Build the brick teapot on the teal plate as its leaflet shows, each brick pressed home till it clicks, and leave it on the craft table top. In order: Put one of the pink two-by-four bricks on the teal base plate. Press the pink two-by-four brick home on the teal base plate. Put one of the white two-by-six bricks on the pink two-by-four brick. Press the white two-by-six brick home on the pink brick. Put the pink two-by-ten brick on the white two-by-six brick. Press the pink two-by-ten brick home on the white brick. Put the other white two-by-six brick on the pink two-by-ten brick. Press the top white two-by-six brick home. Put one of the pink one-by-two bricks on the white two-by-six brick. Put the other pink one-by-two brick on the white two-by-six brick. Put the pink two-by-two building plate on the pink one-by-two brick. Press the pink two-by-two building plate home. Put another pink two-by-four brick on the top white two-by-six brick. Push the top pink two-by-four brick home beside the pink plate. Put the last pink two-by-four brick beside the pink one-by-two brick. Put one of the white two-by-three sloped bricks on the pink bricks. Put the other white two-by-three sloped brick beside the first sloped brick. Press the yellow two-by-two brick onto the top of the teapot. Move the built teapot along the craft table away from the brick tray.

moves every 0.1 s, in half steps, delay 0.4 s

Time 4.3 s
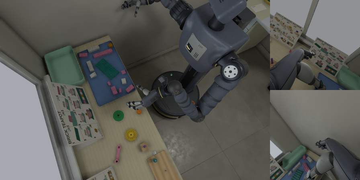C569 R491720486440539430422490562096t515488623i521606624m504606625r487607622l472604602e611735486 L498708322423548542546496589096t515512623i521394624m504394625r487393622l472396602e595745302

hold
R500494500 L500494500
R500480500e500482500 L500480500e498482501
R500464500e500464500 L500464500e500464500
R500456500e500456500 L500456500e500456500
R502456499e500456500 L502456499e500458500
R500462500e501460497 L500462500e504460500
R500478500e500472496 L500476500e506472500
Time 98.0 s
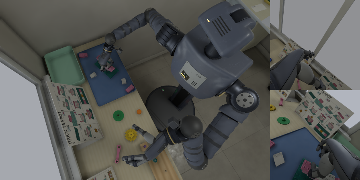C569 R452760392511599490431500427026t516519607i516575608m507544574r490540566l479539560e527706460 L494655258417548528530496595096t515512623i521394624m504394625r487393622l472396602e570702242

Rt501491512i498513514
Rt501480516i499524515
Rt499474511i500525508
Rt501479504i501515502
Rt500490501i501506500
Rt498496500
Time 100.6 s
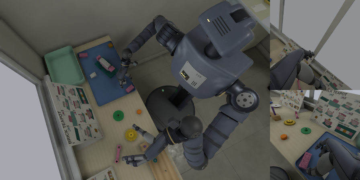C569 R485773367530590468427500431048t515504625i515591626m506544574r490540565l479539558e543716455 L495655258417548528530496595096t515512623i521394624m504394625r487393622l472396602e570702242

R518518480
R520534480
R516546485
R508538493
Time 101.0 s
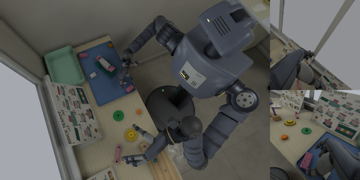C569 R486773367529590468427499431050t515503624i515591626m506544574r490540566l479539559e544717455 L495655258417548528530496595096t515512623i521394624m504394625r487393622l472396602e570702242

R502524499t500505500i500497500
R500512500t500512500i500490500
R500506500t500512500i500490500
Rt500499500i500490500
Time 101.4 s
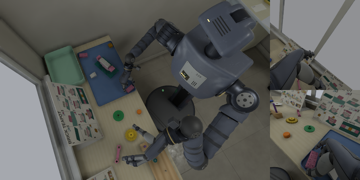C569 R490781363530590468427500431050t515503624i515591626m506544574r490540566l479539559e546720452 L495655258417548528530496595096t515512623i521394624m504394625r487393622l472396602e570702242

Rt499503500i500499500m500500499
Rt500510500i501493500m500500497r500500498l500500498
Rt500518499i501489499r500500497l501500497
Ri501488499m500500497r500500497
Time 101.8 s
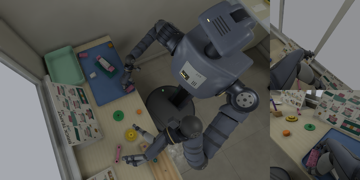C569 R490784363530590468427499431040t516509624i515584626m506544574r490540566l479539559e546722451 L495655258417548528530496595096t515512623i521394624m504394625r487393622l472396602e570702242

Rt500518498i501485498m500500497r500500497l501501497
R499498498m500500497r500500497
R499484498m500500497r500500497l500500498
R500466500500502500500m500500497r500500497l500500498
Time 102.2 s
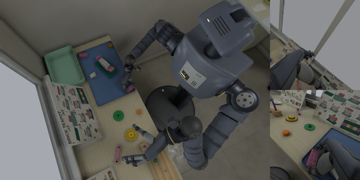C569 R490784363530590468427500431039t516509625i515583626m506544572r490540563l479539557e546722451 L495655258417548528530496595096t515512623i521394624m504394625r487393622l472396602e570702242

R500452504500514500500
R496444508500526500500m500500497r500501498l500501498
R490442514500532500500
R484444521500536500500m500500497r500501498l500501498
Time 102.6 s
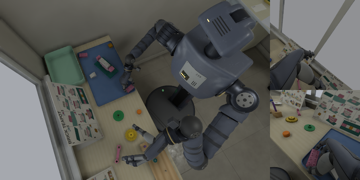C569 R490781363530590468427499432039t515510624i515583625m506544568r490540560l479540554e546721451 L494655258417548528530496595096t515512623i521394624m504394625r487393622l472396602e570702242

R476452528499536498500
R470460535500536500500
R465466539500536500500m500501499r499502499l500501500
R464472539500534500500
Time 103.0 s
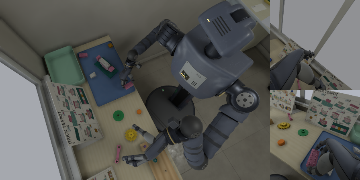C569 R488769365522590462415499448039t515510624i515584625m506544565r490541558l479541552e554721451 L495655258417548528530496595096t515512623i521394624m504394625r487393622l472396602e570702242

R462478542500534500500
R461482545500536500500
R459486543500536500500
R459488543502536499500
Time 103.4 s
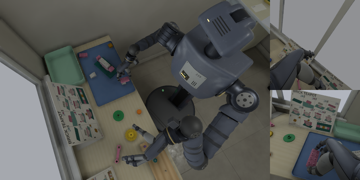C569 R480760373512590457404500473039t515510624i515584625m506545563r490542556l478542551e563723447 L495655258417548528530496595096t515512623i521394624m504394625r487393622l472396602e570702242

R459492545502536499500
R459494545500536500500
R459494545500536500500
R459492543501536502500
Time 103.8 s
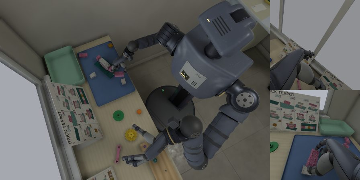C569 R471757382500590456400500500039t515511624i515584625m506545562r490543556l478542551e566727442 L495655258417548528530496595096t515512623i521394624m504394625r487393622l472396602e570702242

R457492544501536502500
R457494544502536499500
R459498543502536499500
R460504543500534500500
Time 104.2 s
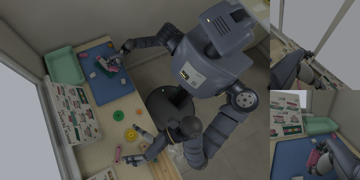C569 R461755392488590457404500528039t515511624i515584625m506545562r490543556l478542551e564733435 L495655258417548528530496595096t515512623i521394624m504394625r487393622l472396602e570702242

R467516536500532500500e475514484
R473524530502530499500e482506496
R483526517503520501500e492504495
R495524504501510502500e502506489
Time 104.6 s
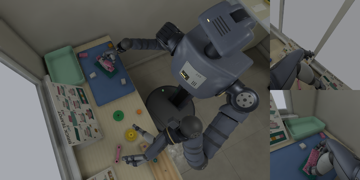C569 R451754402477590463415500553039t515511624i515584625m506545562r490543556l478542551e558739428 L494655258417548528530496595096t515512623i521394624m504394625r487393622l472396602e570702242

R500514500500504500500e505504490
R502504499500502500500e500500496
hold
Rt502516499
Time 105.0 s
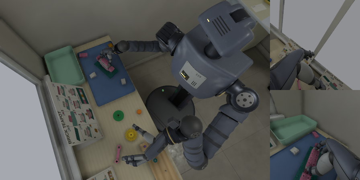C569 R446759408470590468426500568039t515511624i515584625m506545562r490543556l478542551e554741425 L494655258417548528530496595096t515512623i521394624m504394625r487393622l472396602e570702242

hold
R499502498498500501500e500498506
R497506499496502501500e500496511
R498508501e500496506
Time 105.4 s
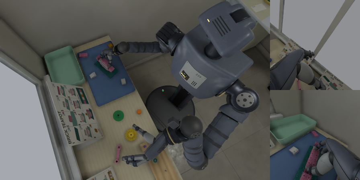C569 R446761408470590468427500569039t515511624i515584625m506545562r490543556l478542551e554741424 L495655258417548528530496595096t515512623i521394624m504394625r487393622l472396602e570702242

R500506500
R500504500
hold
hold
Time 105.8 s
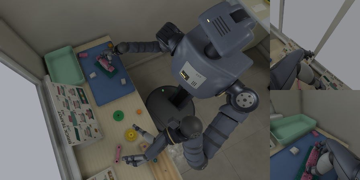C569 R446761407469589467428501569039t516510625i515583625m506545562r490543556l478542551e554741425 L495655258417548528530496595096t515512623i521394624m504394625r487393622l472396602e570702242

hold
R501500497
R502500499
hold
R501502502
hold
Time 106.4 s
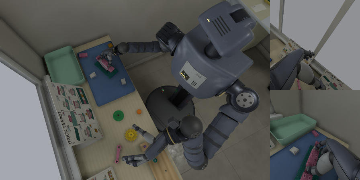C569 R446762407469589467428501569039t516510625i516583625m506545562r490543556l478542551e555741425 L495655258417548528530496595096t515512623i521394624m504394625r487393622l472396602e570702242

hold
hold
R500500500t500508500i500492500
Rt499500500i500501500
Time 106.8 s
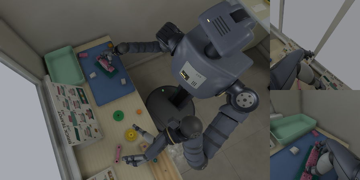C569 R446762407469589467428501569039t516510625i516583625m506545562r490543556l478542551e555741425 L495655258417548528530496595096t515512623i521394624m504394625r487393622l472396602e570702242

Rt500499500i500502500
R500496500501500497500t500498500i500503500
R497484499506500493500t500497500i500503500
R496472500511500489500t500494500i500505500m500499503r500499502l500499501
R488474507515500488500t499496500m500499506r500497503l501498505
R478484515516500485500m500500507r500498506l500499503
R473494519516500485500m500500506r500499504l501498505
R474498521514500486500i499500500m500500505l501499504
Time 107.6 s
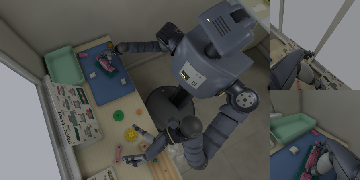C569 R446761407471590469428501569044t516507625i516587625m506545562r490543556l478542551e553741426 L495655258417548528530496595096t515512623i521394624m504394625r487393622l472396602e570702242

R474500521514500486500m500499504r500500502
R477504517514500486500r500500502l500500502
R486510509r500500502
R495512504m500500501r500500502l500500501
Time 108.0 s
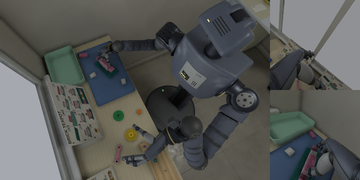C569 R442757410480596480428500569049t516503625i516591625m506544570r490540561l478540555e541740429 L495655258417548528530496595096t515512623i521394624m504394625r487393622l472396602e570702242

R503518501r500500502e508498504
R504526500502500499500
R505532502t497501500r500500501
R504540500
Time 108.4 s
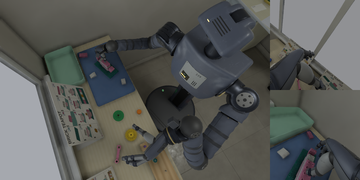C569 R437759414489599488428500569049t515503625i515591625m506543574r490540564l478539559e532738431 L494655258417548528530496595096t515512623i521394624m504394625r487393622l472396602e570702242

R506546500t494501500
R506550500t493501500
Rt491501500
hold
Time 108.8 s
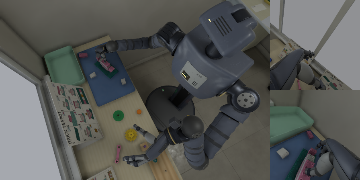C569 R438760415489599488428500569050t519503625i515591625m506543574r490540566l478539559e533737431 L495655258417548528530496595096t515512623i521394624m504394625r487393622l472396602e570702242

Rt489501500
Rt488501500
Rt487501500
R506548500t487501500
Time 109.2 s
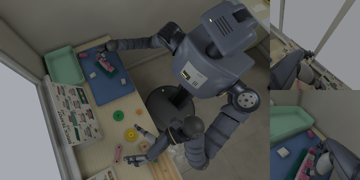C569 R438760415489598485428502569049t521503624i515591625m506543574r490540566l478539559e533738431 L496655258417548528530496595096t515512623i521394624m504394625r487393622l472396602e570702242

R507552502t486501500
R508552504t486501500
R510554503
hold
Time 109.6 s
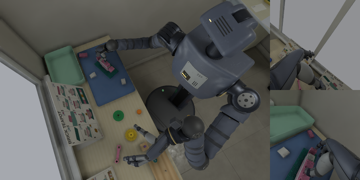C569 R438760415489598485428503569049t519503624i515591625m506543574r490540566l478539559e533738431 L496655258417548528530496595096t515512623i521394624m504394625r487393622l472396602e570702242

hold
R507554502t484501500
Rt483501500
R507552502t482501499
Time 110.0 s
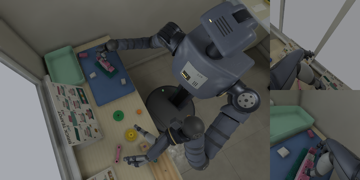C569 R438760415489598484428503569049t520503624i515591625m506543574r490540566l478539559e534738431 L496655258417548528530496595096t515512623i521394624m504394625r487393622l472396602e570702242

R504538499
R500522496t481501499
R498506494
R496492495t487500498
R497474499
R495468504502504506500t506495500i501496500
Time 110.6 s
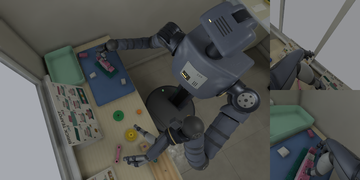C569 R438760415490598484428504569048t517504625i515591625m506543574r490540566l478539559e533738431 L495655258417548528530496595096t515512623i521394624m504394625r487393622l472396602e570702242

R470484518498514505500t512494501i500488500e473496497
R442504534496526506500t512500501i500501500e457498488
R426518543496532508500t507503501e448500477
R424526543496534508500e446500471
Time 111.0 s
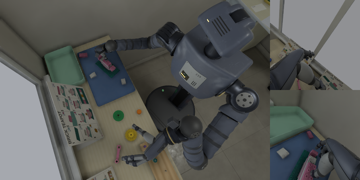C569 R437757415490599488428501570048t501504623i515591625m506543574r490540566l478539559e531738431 L494655258417548528530496595096t515512623i521394624m504394625r487393622l472396602e570702242

R425526545495534510500e444496472
R427524545495534510500t501504500i500496500
R427526545497536510500t501511500i500488500
R427530545497536510500
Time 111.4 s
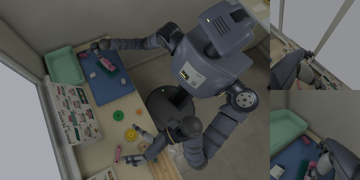C569 R424758422483598488444500583049t514502624i515590626m506543574r490540566l478539559e523737428 L494655258417548528530496595096t515512623i521394624m504394625r487393622l472396602e570702242

R435538537497532510500t500510500i500489500
R447542530499528509500t500503500i500495500
R468538518501522508500t500502500i500497500
R486528508502514506500t500502500i500499500
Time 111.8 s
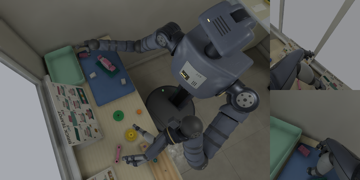C569 R407764432473596490468500595038t515510625i515582626m506543574r490540566l478539559e510736421 L495655258417548528530496595096t515512623i521394624m504394625r487393622l472396602e570702242

R496516501501506502500t500504500
Rt500504499i500495499m500500499
R502502499t500502500i500499500m500501500
hold
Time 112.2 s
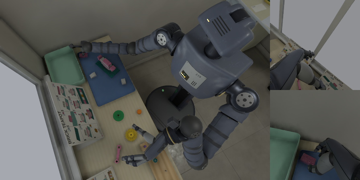C569 R397772438467594495486500599029t515515625i515576626m506543574r490540566l478539559e499732414 L494655258417548528530496595096t515512623i521394624m504394625r487393622l472396602e570702242

Rm500500501
hold
R494504500
R484514502500502500500
R479526501
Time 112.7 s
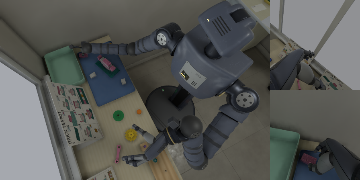C569 R397774438466594496487500599025t515519625i515574625m506544574r490540566l478539559e498732413 L494655258417548528530496595096t515512623i521394624m504394625r487393622l472396602e570702242

R483542500
R491542499
R497528499
R500516500t500509500i500491500
